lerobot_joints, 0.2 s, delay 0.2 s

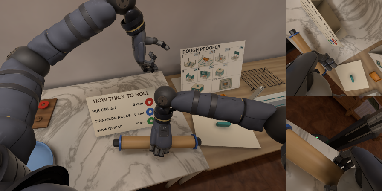R joints 73 9 -96 95 -81 90 61, 354 26 100, 13 16 -98, -91 -37 -18, 41, tips 16 18 124, 21 74 125, 4 74 126, -12 75 121, -27 72 109. L joints 79 41 -58 102 -87 93 4, 549 102 360, 42 -76 -50, 37 -36 85, 64, tips 15 -7 124, 23 -86 125, 6 -86 125, -10 -40 66, -21 -39 60. Torso joints 813. Base. Camera 124 24 659, 61 20 -77, 31 -95 0
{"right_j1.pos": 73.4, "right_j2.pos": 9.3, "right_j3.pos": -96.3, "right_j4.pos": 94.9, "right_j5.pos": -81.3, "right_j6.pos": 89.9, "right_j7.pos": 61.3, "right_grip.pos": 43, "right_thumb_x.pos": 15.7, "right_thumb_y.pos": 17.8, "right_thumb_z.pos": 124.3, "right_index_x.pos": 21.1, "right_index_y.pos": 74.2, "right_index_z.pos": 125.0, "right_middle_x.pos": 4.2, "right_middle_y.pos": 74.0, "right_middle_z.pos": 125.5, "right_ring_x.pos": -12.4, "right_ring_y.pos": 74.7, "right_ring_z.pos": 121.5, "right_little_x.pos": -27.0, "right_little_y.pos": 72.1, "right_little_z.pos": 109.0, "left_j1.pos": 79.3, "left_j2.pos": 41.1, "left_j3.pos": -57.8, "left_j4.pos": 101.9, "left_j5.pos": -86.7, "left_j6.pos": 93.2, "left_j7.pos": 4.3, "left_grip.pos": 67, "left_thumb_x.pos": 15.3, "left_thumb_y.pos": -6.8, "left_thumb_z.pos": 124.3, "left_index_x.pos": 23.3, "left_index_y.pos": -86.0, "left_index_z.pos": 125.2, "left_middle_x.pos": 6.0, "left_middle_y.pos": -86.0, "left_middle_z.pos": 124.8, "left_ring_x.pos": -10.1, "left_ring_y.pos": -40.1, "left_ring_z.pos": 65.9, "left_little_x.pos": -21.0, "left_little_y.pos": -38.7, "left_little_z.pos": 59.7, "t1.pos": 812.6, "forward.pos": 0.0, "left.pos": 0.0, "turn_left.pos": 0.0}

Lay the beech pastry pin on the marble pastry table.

{"right_j1.pos": 63.8, "right_j2.pos": -3.4, "right_j3.pos": -97.0, "right_j4.pos": 81.4, "right_j5.pos": -83.1, "right_j6.pos": 95.4, "right_j7.pos": 64.2, "right_grip.pos": 28, "right_thumb_x.pos": 16.0, "right_thumb_y.pos": 60.0, "right_thumb_z.pos": 109.3, "right_index_x.pos": 20.5, "right_index_y.pos": 50.6, "right_index_z.pos": 118.2, "right_middle_x.pos": 4.9, "right_middle_y.pos": 59.5, "right_middle_z.pos": 120.8, "right_ring_x.pos": -11.9, "right_ring_y.pos": 68.5, "right_ring_z.pos": 120.2, "right_little_x.pos": -26.4, "right_little_y.pos": 69.8, "right_little_z.pos": 108.9, "left_j1.pos": 79.3, "left_j2.pos": 41.0, "left_j3.pos": -57.9, "left_j4.pos": 101.9, "left_j5.pos": -86.7, "left_j6.pos": 93.1, "left_j7.pos": 4.4, "left_grip.pos": 66, "left_thumb_x.pos": 15.2, "left_thumb_y.pos": -6.9, "left_thumb_z.pos": 124.3, "left_index_x.pos": 23.3, "left_index_y.pos": -86.1, "left_index_z.pos": 125.2, "left_middle_x.pos": 6.0, "left_middle_y.pos": -86.6, "left_middle_z.pos": 124.7, "left_ring_x.pos": -10.2, "left_ring_y.pos": -40.1, "left_ring_z.pos": 65.5, "left_little_x.pos": -20.6, "left_little_y.pos": -38.6, "left_little_z.pos": 59.8, "t1.pos": 812.8, "forward.pos": 0.0, "left.pos": 0.0, "turn_left.pos": 0.0}
